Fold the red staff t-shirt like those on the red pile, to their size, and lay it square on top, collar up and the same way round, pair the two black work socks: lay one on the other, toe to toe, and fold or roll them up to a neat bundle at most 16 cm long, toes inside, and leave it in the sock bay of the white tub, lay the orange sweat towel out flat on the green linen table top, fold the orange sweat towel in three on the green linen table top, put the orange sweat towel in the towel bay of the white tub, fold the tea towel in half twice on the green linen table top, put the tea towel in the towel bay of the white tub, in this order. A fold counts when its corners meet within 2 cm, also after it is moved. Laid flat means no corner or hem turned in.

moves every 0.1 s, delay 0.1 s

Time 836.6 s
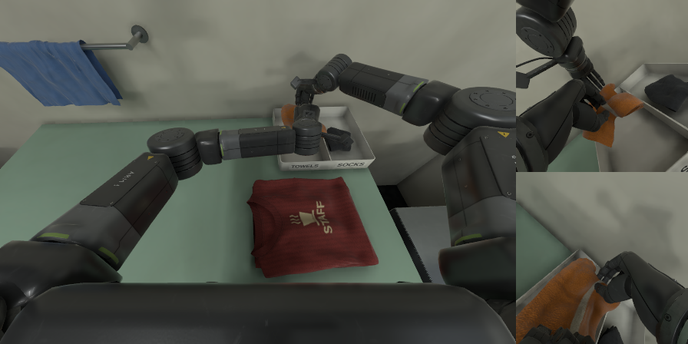C557 R539612402499600506477494597005t517540623i521561626m504560626r488554622l472555609e588554310 L540609371511588547478548415006t518459622i521437626m504438626r488444622l473443609e450579314 E500554

R499496499 L499496499
hold
R499498499
hold
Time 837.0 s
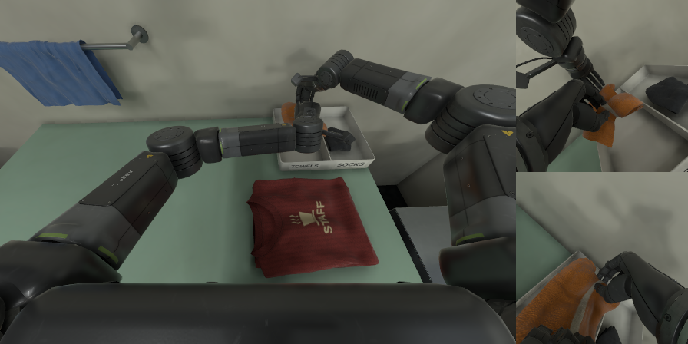C557 R539610402499600506477494597005t517540623i521561626m504560626r488554622l472555609e588554310 L540607371511588547478548415006t518459622i521437626m504438626r488444622l473443609e450578314 E500554

hold
B500503500
B500511501
B500523502
B499535504
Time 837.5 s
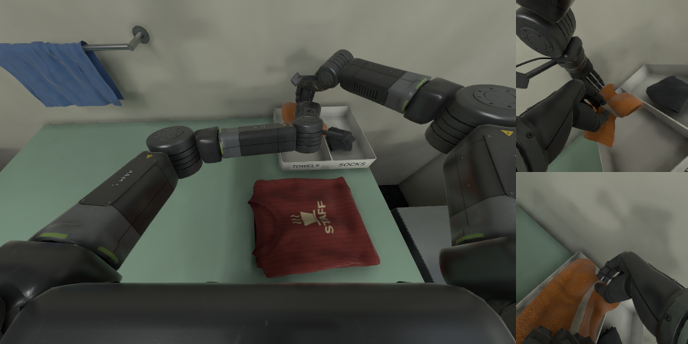C557 R538611402499600506478494597005t517540623i521561626m504560626r488554622l472555609e587554310 L539608371511588547478548415006t518459622i521437626m504438626r488444622l473443609e449578314 E500554

B499546505
B499555506
B499561506
B498565506
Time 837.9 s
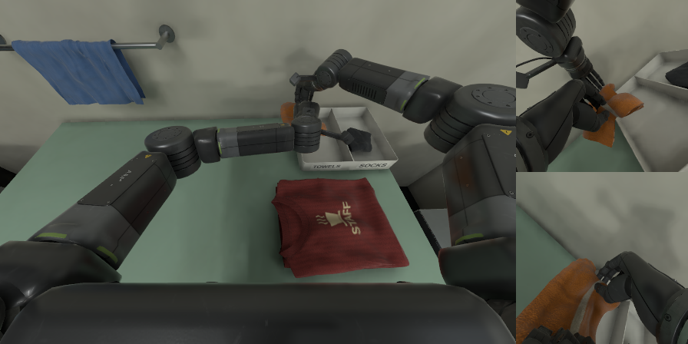C557 R538610402499600506477494597005t517540623i521561626m504560626r488554622l472555609e591553310 L539607371512588547479548415006t517459622i521437626m504438626r488444622l473443609e452578314 E500554

B498567506
B499565507
Rr500498500 B499562507
L501499499 B499558506
